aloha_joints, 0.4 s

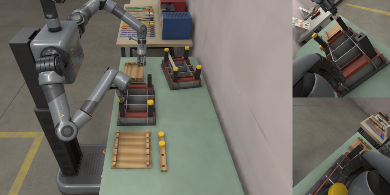R joints 7 39 -28 138 68 -89 -39, 350 -70 200, 0 -1 -100, -16 99 -1, 29, tips 16 24 123, 26 69 124, 6 69 124, -13 42 57. L joints 80 91 -106 99 146 -54 -97, 462 359 177, 1 -1 -100, -1 100 -1, 44, tips 17 -16 124, 26 -77 124, 6 -77 125, -15 -77 121. Torso joints 788. Base. Camera 489 -1073 1044, 1 76 -64, 100 -2 -1
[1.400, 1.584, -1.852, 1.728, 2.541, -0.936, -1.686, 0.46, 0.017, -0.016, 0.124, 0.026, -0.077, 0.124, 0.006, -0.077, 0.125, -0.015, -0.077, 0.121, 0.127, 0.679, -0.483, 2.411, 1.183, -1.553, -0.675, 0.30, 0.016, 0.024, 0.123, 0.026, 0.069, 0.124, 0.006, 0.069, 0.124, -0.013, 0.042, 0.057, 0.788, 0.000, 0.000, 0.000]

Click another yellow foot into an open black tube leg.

[1.400, 1.584, -1.852, 1.728, 2.541, -0.936, -1.686, 0.46, 0.017, -0.016, 0.124, 0.026, -0.077, 0.124, 0.006, -0.078, 0.125, -0.015, -0.077, 0.121, 0.117, 0.679, -0.489, 2.404, 1.178, -1.540, -0.690, 0.14, 0.022, 0.062, 0.108, 0.024, 0.048, 0.118, 0.006, 0.049, 0.116, -0.013, 0.041, 0.058, 0.788, 0.000, 0.000, 0.000]
